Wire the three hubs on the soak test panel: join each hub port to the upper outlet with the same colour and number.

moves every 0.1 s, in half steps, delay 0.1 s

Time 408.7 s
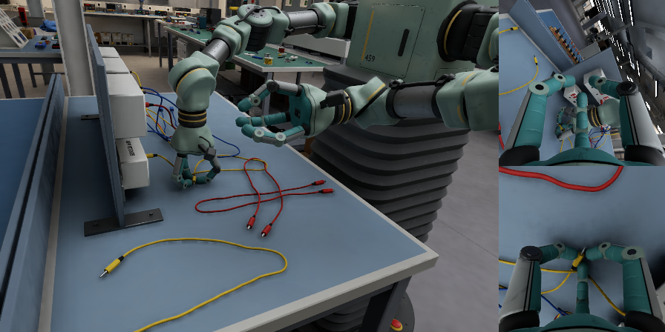C527 R474597411500600500400500498014t500485633i512507632m487510633e504513470 L502543374405510472490401497025t500521647i518490646m482490646e592512335

Rt500498500i496498500m504496499
Ri501500500m504495499
Ri501500500m504495499
Rm504495500
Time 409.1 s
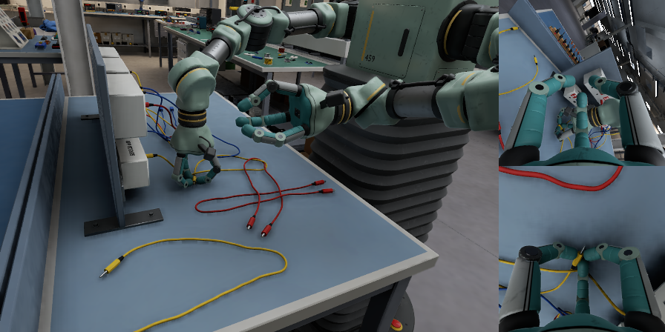C527 R474597411500600500400500498011t500484633i511506633m490508633e504513470 L502543374405510472490401497025t500521647i518490646m482490646e592512335

Rm504495500
Rm504495499
Rm505495499
Rm505495499
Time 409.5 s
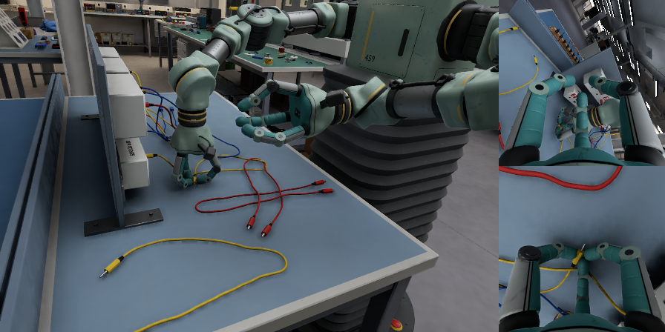C527 R473596411500600500400500498010t500483633i511506633m493506634e504513470 L502543374405510472490401497025t500521647i518490646m482490646e592512335

R506496502m505495499
R507488503m504494499
R518464508t500503499i498499499m502495497
R532438516t500505497i494497496m504494494
